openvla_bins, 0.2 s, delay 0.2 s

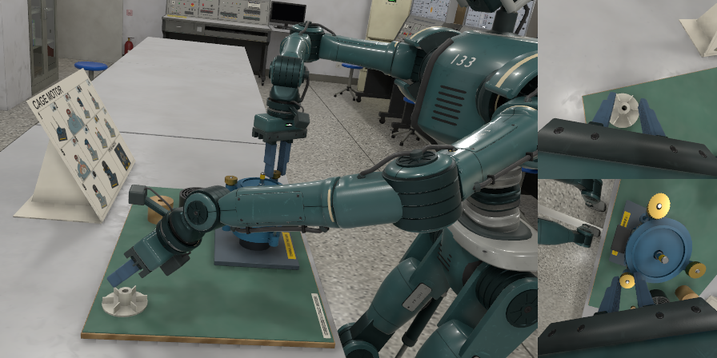R 14 -19 1114, -11 93 35, -78 14 -61, 24. L -235 152 857, -72 52 46, 36 -29 89, 40. Base. Camera 540, 11 -93 -35

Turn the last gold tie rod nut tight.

128 128 128 118 208 157 25 128 128 128 128 128 128 93 128 128 128
